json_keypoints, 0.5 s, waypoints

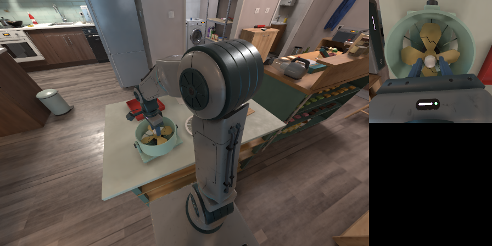R 434 100 117, 0 -1 -100, 95 31 0, 44. Base. Head -22 46. Camera -2 120 599, 64 -26 -72, -38 -93 0
{"arm": {"points": [433.9, 101.0, 237.1, 403.8, 90.4, 117.1, 464.5, 110.3, 117.1]}, "base": [0.0, 0.0, 0.000], "head": [-0.388, 0.805]}

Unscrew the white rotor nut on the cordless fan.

{"arm": {"points": [433.4, 100.6, 236.5, 411.2, 122.6, 116.4, 456.3, 77.5, 116.7]}}
